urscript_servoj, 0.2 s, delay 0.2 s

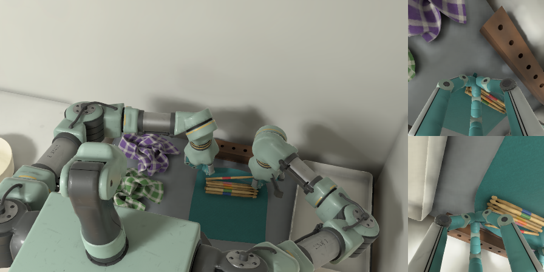R joints 56 40 -64 103 88 -108 -1, 538 -219 50, 25 1 -97, -1 100 0, 0, tips 0 -8 142, 7 1 142, -8 2 142. L joints 76 6 -91 83 -146 100 33, 536 -38 59, 20 0 -98, 95 -25 19, 0, tips 0 8 143, 6 -4 142, -7 -3 143. Torso joints 386. Camera -302 -239 1205, 63 15 -76, 24 -97 0
servoj([0.9778, 0.6991, -1.1141, 1.7989, 1.5444, -1.8909, -0.0239]) # right
rq_move(255) # right
set_thumb([0.000, -0.008, 0.142]) # right
set_index([0.007, 0.001, 0.142]) # right
set_middle([-0.008, 0.002, 0.142]) # right
servoj([1.3265, 0.1091, -1.5906, 1.4482, -2.5442, 1.7487, 0.5766]) # left
rq_move(255) # left
set_thumb([0.000, 0.008, 0.143]) # left
set_index([0.006, -0.004, 0.142]) # left
set_middle([-0.007, -0.003, 0.143]) # left
set_torso([0.386])

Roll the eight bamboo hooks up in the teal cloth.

servoj([0.9350, 0.7426, -1.1130, 1.9270, 1.4472, -1.8739, 0.0401]) # right
rq_move(233) # right
set_thumb([0.000, 0.006, 0.133]) # right
set_index([-0.015, -0.009, 0.124]) # right
set_middle([0.016, -0.009, 0.124]) # right
servoj([1.3521, 0.1280, -1.6469, 1.5657, -2.5742, 1.7345, 0.6992]) # left
rq_move(229) # left
set_thumb([0.000, -0.008, 0.132]) # left
set_index([-0.016, 0.009, 0.125]) # left
set_middle([0.017, 0.010, 0.124]) # left
